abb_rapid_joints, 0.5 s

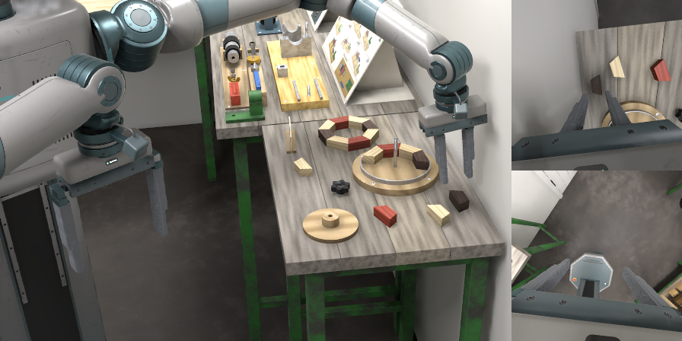R joints 96 18 -79 120 -79 98 -77, 442 -8 1080, 0 0 -100, 0 -100 0, 128. L joints 50 93 -71 85 88 -65 -33, 409 778 868, 6 10 -99, -45 -89 -12, 43. Torso joints 722. Base. Camera 1359 -376 1760, -71 48 -51, 59 81 -6
T_ROB_R: MoveAbsJ [96.1,18.0,-79.4,120.1,-78.6,97.8,-76.6], vmax, fine, tool0;
T_ROB_R: g_MoveTo 128.0;
T_ROB_L: MoveAbsJ [50.2,93.4,-70.7,85.0,88.2,-65.4,-33.3], vmax, fine, tool0;
T_ROB_L: g_MoveTo 42.9;
Set_torso [722.1];
Set_base [0.0,0.0,0.0];

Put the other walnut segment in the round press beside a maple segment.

T_ROB_L: MoveAbsJ [50.3,91.4,-69.9,84.5,86.2,-65.6,-31.0], vmax, fine, tool0;
Set_base [-0.1,-0.1,0.0];
